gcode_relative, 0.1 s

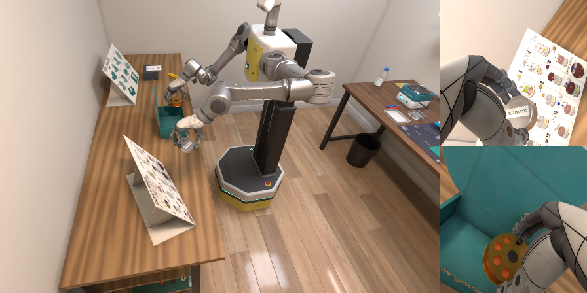R 557 -54 160, 0 0 -100, 100 4 0, 68, tips 12 9 134, 26 93 135, 7 93 136, -11 46 60. L 572 561 366, 5 12 -99, -93 38 0, 45, tips 13 -19 134, 26 -81 135, 7 -80 135, -11 -47 60. Base. Camera 654 1252 1022, -21 -69 -69, -97 24 6

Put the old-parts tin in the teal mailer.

T1 G91 G1 X0.0 Y0.0 Z0.0 A0.0 B0.0 C0.0 S53.5
T2 G91 G1 X3.5 Y-10.9 Z-8.8 A-0.1 B0.0 C-1.4 S30.5
